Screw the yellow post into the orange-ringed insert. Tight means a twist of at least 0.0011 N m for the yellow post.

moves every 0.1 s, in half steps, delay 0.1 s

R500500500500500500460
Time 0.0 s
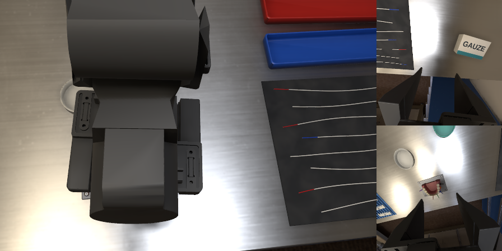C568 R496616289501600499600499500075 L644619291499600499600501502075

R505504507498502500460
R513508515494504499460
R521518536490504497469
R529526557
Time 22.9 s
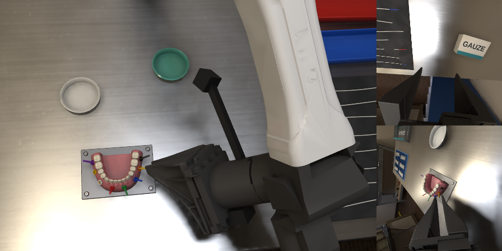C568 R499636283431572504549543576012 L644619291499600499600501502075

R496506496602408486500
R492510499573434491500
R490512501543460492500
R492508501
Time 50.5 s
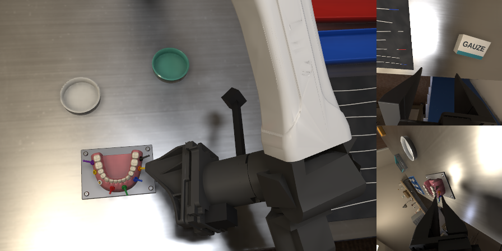C568 R499636282423563498563577507011 L644619291499600499600501502075

R503504492636384467500
R503504494636384467500
R503500494632388469500
R501502494621396478500
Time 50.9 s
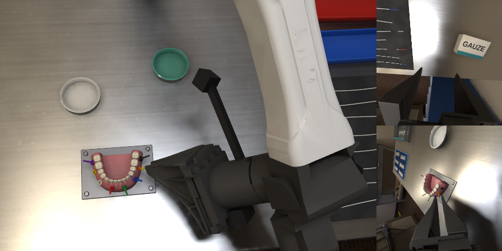C568 R499636283431572504549543576011 L644619291499600499600501502075

R496506498604408486500
R492510501573434491500
R488510503545460492500
R492508501
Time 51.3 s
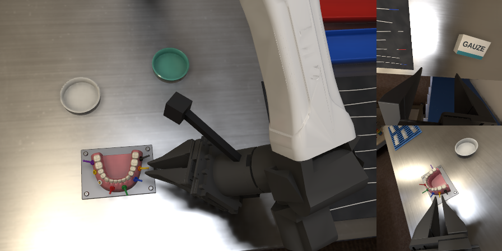C568 R498637283432573510514499599011 L644619291499600499600501502075

hold
R500504496
hold
R502502498494502497488
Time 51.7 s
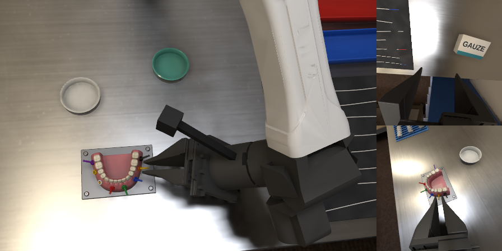C568 R497638283433573511508492599011 L644619291499600499600501502075

R502502500474524501500
R504502502445552505500
R502498500411578509500
R498496500384596515500
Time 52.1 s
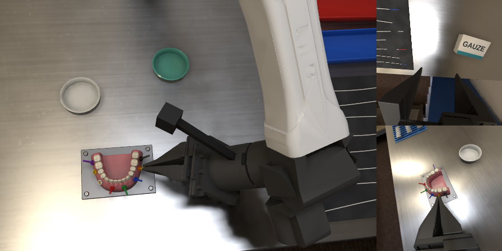C568 R497638283434574510518503598001 L644619291499600499600501502075

R496494502371606528500
R498494504366612533500
R498494500360614533500
R496494498358612530500
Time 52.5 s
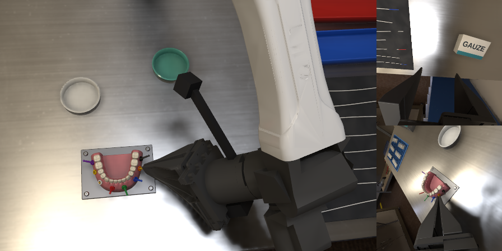C568 R497637283430571502555553565001 L644619291499600499600501502075

R496494496357606526500
R496494496361598523500
R498494498382580517500
R500492500406560513500
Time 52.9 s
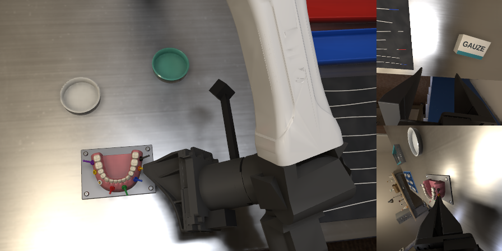C568 R497637283421562496562578493001 L644619291499600499600501502075

R500492500437540510500
hold
hold
R504490504512492499510
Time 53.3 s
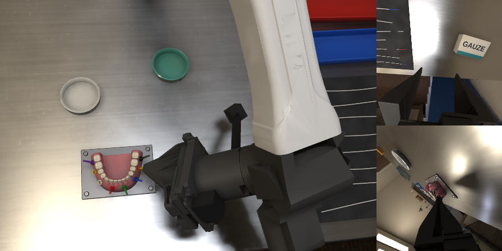C568 R497637283418557495554573458001 L644619291499600499600501502075

R509488509545474496500
R511486507581450490500
R512490505612428485500
R508496501631412481500
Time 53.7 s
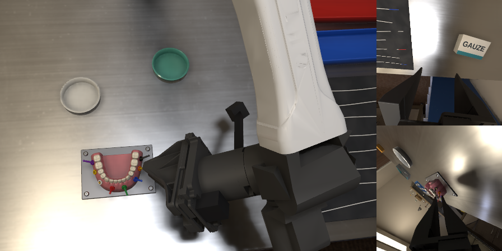C568 R498636282419559495558577474011 L644619291499600499600501502075

R504500496639398477500
R503502492639388471500
R503504492638384467500
R503504492636384467500
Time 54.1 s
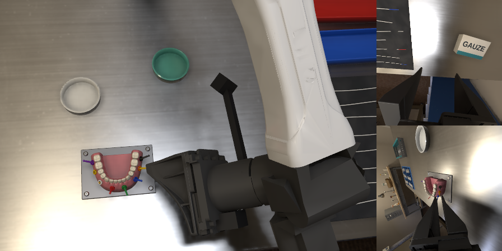C568 R499635282426567500560566545011 L644619291499600499600501502075

R500502496632386469500
R500502496621396478500
R496506496602408486500
R494510499573434491500
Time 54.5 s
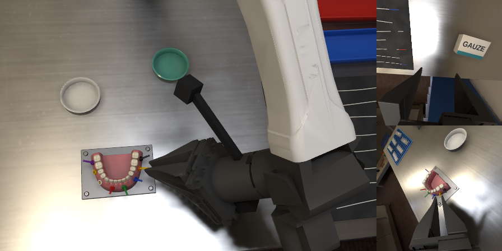C568 R499636282433574507530518594011 L644619291499600499600501502075

R490512503545460492500
R492510501
hold
hold
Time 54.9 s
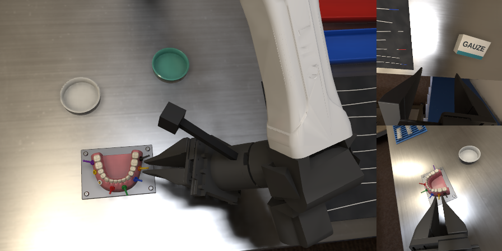C568 R497637283432573512509493599011 L644619291499600499600501502075

hold
R502504498472524499488
R504504498443552504500
R502500500409578509500
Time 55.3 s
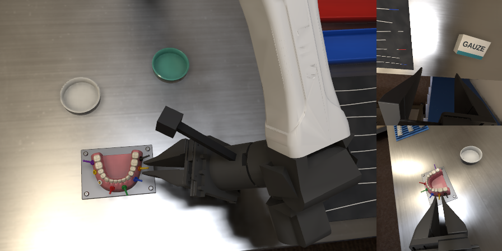C568 R497638283433573511511495599002 L644619291499600499600501502075

R500496498384596515500
R496494502371606528500
R498494502364612533500
R498494500360614533500
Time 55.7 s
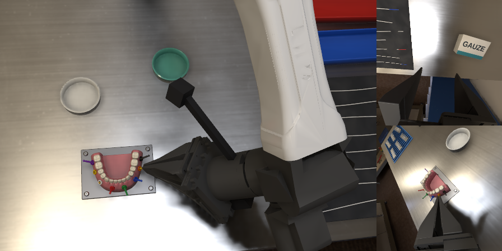C568 R497637283432573504547540579001 L644619291499600499600501502075

R496494498356614532500
R496494496355606528500
R494496495361598525500
R496494496380578518500
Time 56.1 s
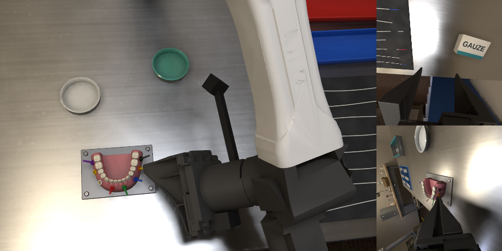C568 R497637283423564498563577511001 L644619291499600499600501502075

R498494498406560513500
R498494498437538508500
R498494498
R498494498478512504500
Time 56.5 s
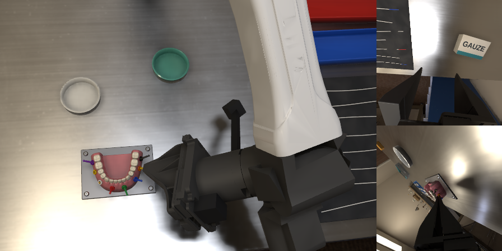C568 R497637283418557495555574461001 L644619291499600499600501502075

hold
hold
R504492504518490500511
R509488507547474495500
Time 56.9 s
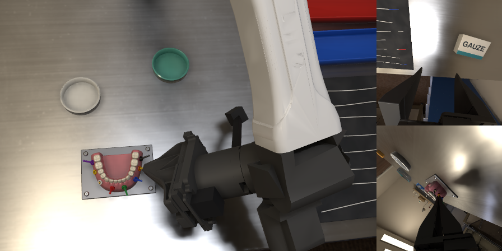C568 R497637283418557494553572455002 L644619291499600499600501502075

R509486507583450490500
R509490507614428485500
R508496503633410481500
R506502497639398477500
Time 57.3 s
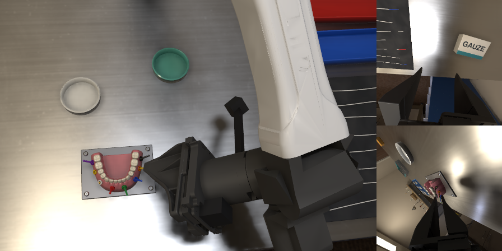C568 R499636282421561496561579489012 L644619291499600499600501502075

R505504494639388471500
R505506492638382467500
R503504494636382465500
R503500494632386469500
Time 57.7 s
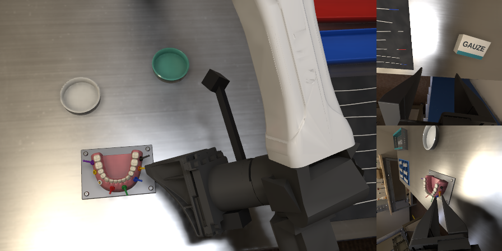C568 R499636283428570502556555562012 L644619291499600499600501502075

R501502494619396477500
R496506496602408486500
R492508499573434491500
R490510503545460492500
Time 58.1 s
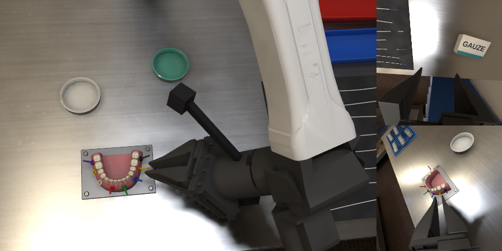C568 R499636282433574509520507598012 L644619291499600499600501502075

R492508501523480494500
hold
hold
hold
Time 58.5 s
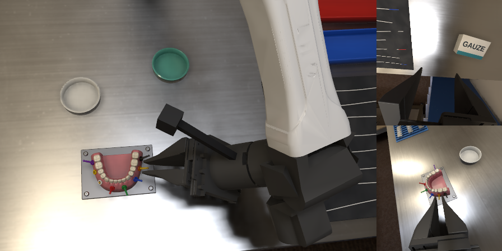C568 R497637283433573511509493599012 L644619291499600499600501502075

R502504500474524501488
R502504502445552505500
R502500502411578509500
R500498502384596517500
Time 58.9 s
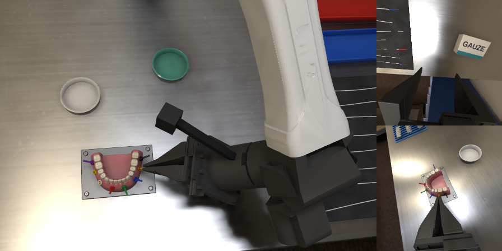C568 R497637283434574510518502598001 L644619291499600499600501502075

R498496502371606526500
R498496502364612533500
R498496500360616531500
R498496496356614530500
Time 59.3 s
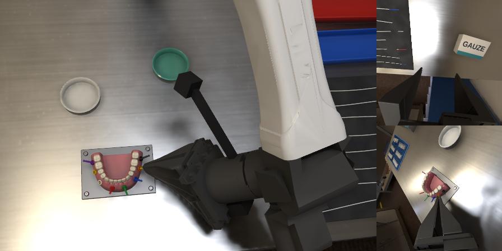C568 R497637283430571502555552565001 L644619291499600499600501502075

R496496496355608526500
R496498496361598523500
R498496498380580518500
R498496500406560513500
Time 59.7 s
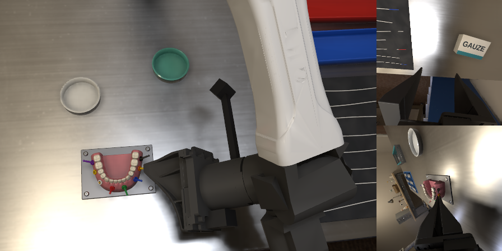C568 R497637283421561497562579493001 L644619291499600499600501502075

R498496500437538508500
R498496498461522506500
hold
hold
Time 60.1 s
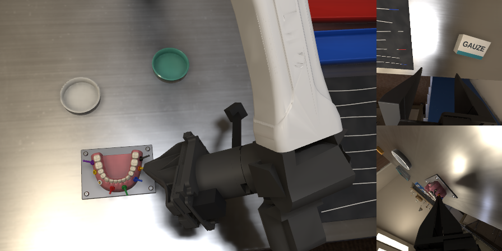C568 R497637283418557494554573458001 L644619291499600499600501502075

R504492504518492500511
R509488509547474495500
R511486507581450490500
R509490507614428485500
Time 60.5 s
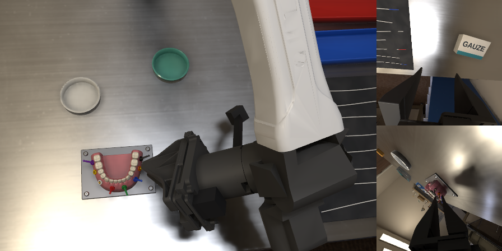C568 R498636282418557494554573459012 L644619291499600499600501502075

R508498501631412481500
R504504496639398477500
R505506494639388473500
R505506492638384467500
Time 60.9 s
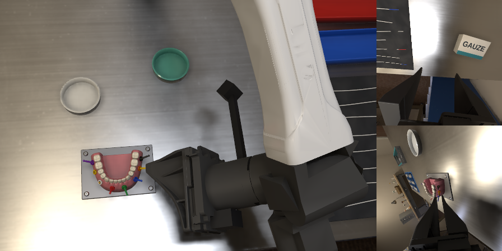C568 R499636283424565499563573527012 L644619291499600499600501502075

R503504492636384467500
R503500494632388469500
R498502496621396478500
R496506498604408486500
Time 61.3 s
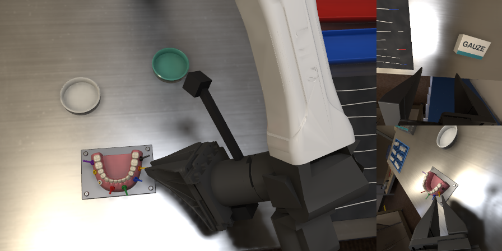C568 R499636282432573505540530587012 L644619291499600499600501502075

R492510501573434491500
R488510501543460492500
R490508499
hold
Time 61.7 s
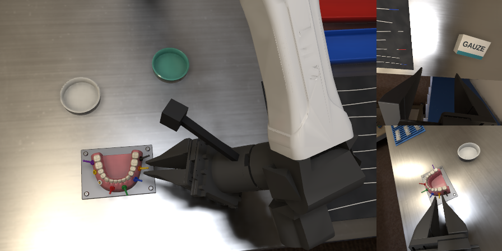C568 R497637283432573511511495599012 L644619291499600499600501502075

hold
hold
R504504500474524499488
R504504502445552505500
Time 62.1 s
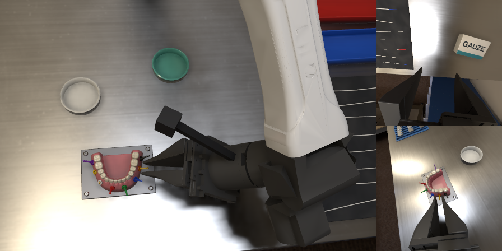C568 R497638283433573511508493599012 L644619291499600499600501502075

R502500502411578509500
R500496500384596515500
R498494502371606526500
R498494502364612533500
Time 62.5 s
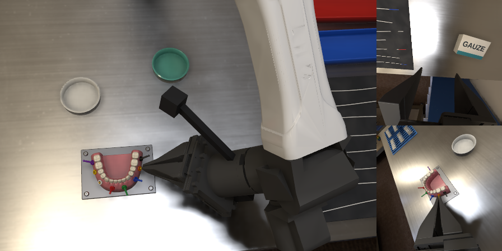C568 R497638283433574506537526589001 L644619291499600499600501502075

R500494498360616533500
R496496496358614530500
R497496494357606526500
R497496494361596525500
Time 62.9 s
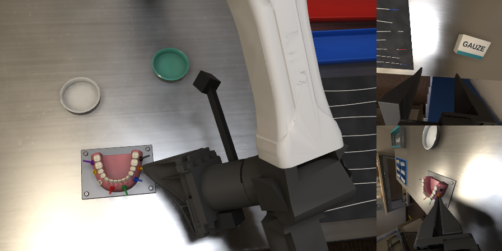C568 R497637283425566500563571530001 L644619291499600499600501502075

R498496496380578518500
R500494498404560513500
R500494498435540508500
hold
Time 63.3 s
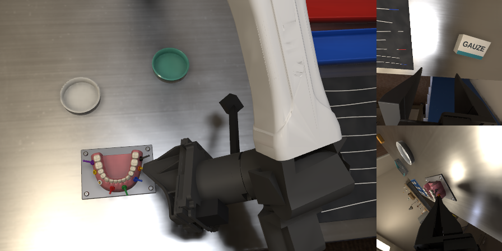C568 R497637283419558495557576468001 L644619291499600499600501502075

R498494498478512504500
hold
hold
R504492502518488500511
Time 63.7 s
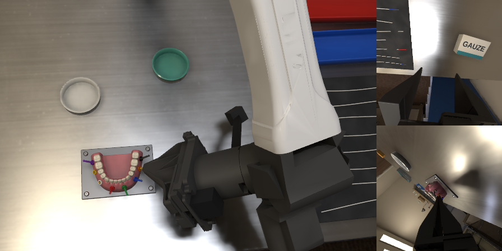C568 R497637283418557495553572455001 L644619291499600499600501502075

R509490509547472497500
R511488507581450490500
R509492507614428485500
R508496501631412481500
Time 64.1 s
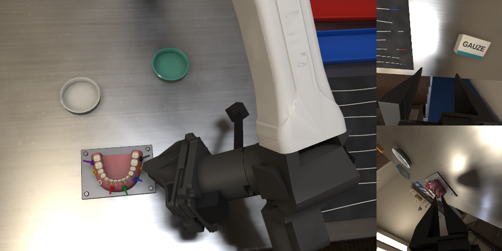C568 R498636283419559495558577473012 L644619291499600499600501502075

R507502495639398477500
R505504492639388473500
R503504492638382467500
R503502494636382467500
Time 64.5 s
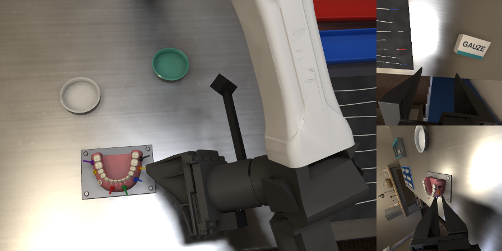C568 R499636282426567500560566545012 L644619291499600499600501502075

R503500494632386469500
R501502494621396478500
R496508496604408486500
R490510499573434491500
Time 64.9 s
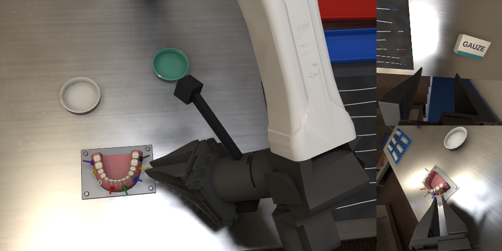C568 R499636282433574507530518594012 L644619291499600499600501502075

R486512503545460492500
hold
hold
hold
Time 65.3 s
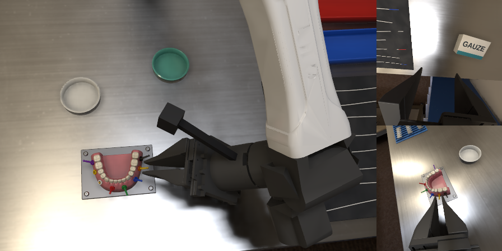C568 R497637283433573511509493599012 L644619291499600499600501502075

hold
R502504500474524501488
R502504504445552505500
R500500500410578511500
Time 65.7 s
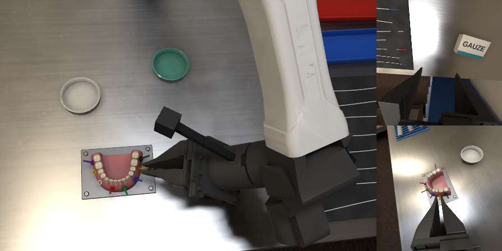C568 R497638283433574511511495599002 L644619291499600499600501502075

R498496500384596517500
R498496502371606528500
R496496502366612535500
R498496500360616533500
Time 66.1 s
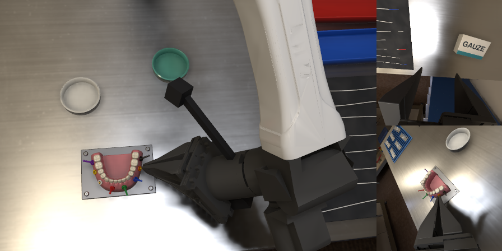C568 R497638283432573504547540579001 L644619291499600499600501502075

R496496496356614530500
R496496496355606526500
R497496494361598523500
R498496496380580518500
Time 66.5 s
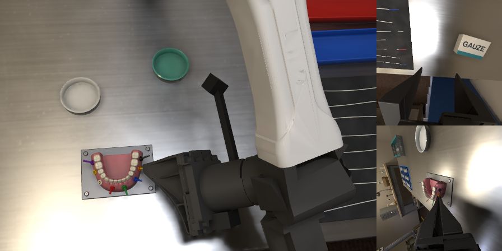C568 R497637283423564498563577512001 L644619291499600499600501502075

R500494498406560513500
R500494498435538510500
hold
hold
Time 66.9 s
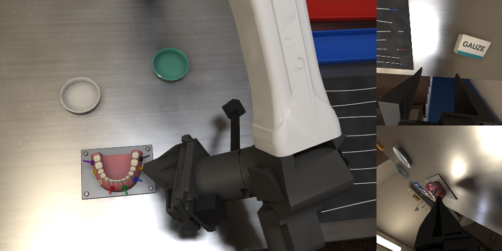C568 R497637283419558495556575464001 L644619291499600499600501502075

R502490504512494501510
R507488509543476496500
R511486507579452490500
R511492507612430485500
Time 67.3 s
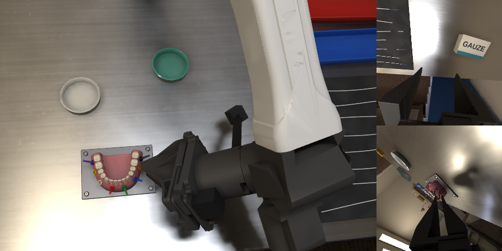C568 R498636283418558494555575463011 L644619291499600499600501502075

R508498501631412481500
R506504497639398477500
R505506494639388471500
R505506492638382467500
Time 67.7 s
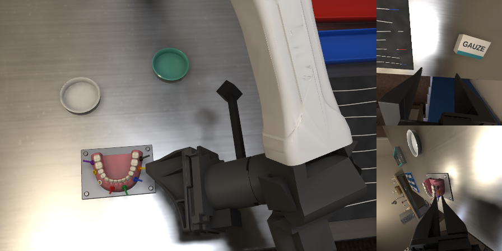C568 R499636283424565499563573526011 L644619291499600499600501502075

R503504492636382465500
R503500492634386469500
R501500494621394478500
R498506496604408486500
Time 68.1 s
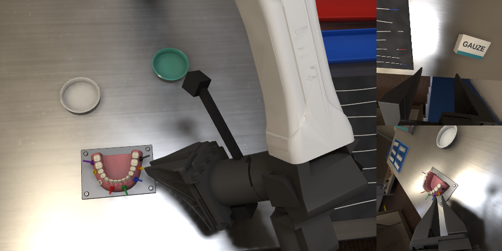C568 R499636282433574505540530587011 L644619291499600499600501502075

R492508501573434491500
R490510503545460492500
R490508503523480494500
R496506500509490495500
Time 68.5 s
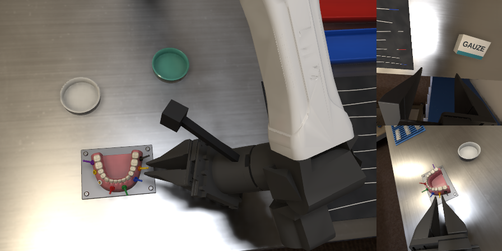C568 R498637283433573511511495599011 L644619291499600499600501502075

hold
hold
R504504498474524499488
R504504500445552505500
